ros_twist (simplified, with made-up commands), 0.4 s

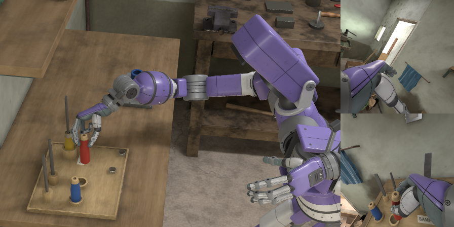R 704 -35 163, 10 69 -72, 99 -15 0, 20, tips 15 29 124, 24 63 125, 7 65 125, -10 42 57. L 249 381 456, 84 -39 -38, -44 -89 -7, 96, tips 15 12 123, 21 -106 124, 4 -106 125, -13 -107 122. Base. Camera 523 1239 1291, -5 -79 -61, -100 2 6

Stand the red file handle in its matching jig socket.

right_twist: {linear: {x: -0.071, y: -0.209, z: 0.068}, angular: {x: -0.04, y: 0.03, z: -0.50}}
right_gripper: {position: 0.006}
right_thumb: {thumb_x: 0.000, thumb_y: 0.000, thumb_z: 0.000}
right_index: {index_x: 0.000, index_y: 0.000, index_z: 0.000}
right_middle: {middle_x: 0.000, middle_y: 0.000, middle_z: 0.000}
right_ring: {ring_x: 0.000, ring_y: 0.002, ring_z: -0.001}
left_twist: {linear: {x: 0.000, y: 0.000, z: 0.000}, angular: {x: 0.00, y: 0.00, z: 0.00}}
left_gripper: {position: 0.096}
left_thumb: {thumb_x: 0.000, thumb_y: 0.000, thumb_z: 0.000}
left_index: {index_x: 0.000, index_y: 0.000, index_z: 0.000}
left_middle: {middle_x: 0.000, middle_y: 0.000, middle_z: 0.000}
left_ring: {ring_x: 0.000, ring_y: 0.000, ring_z: 0.000}
cmd_vel: {linear: {x: 0.000, y: 0.000}, angular: {z: 0.000}}
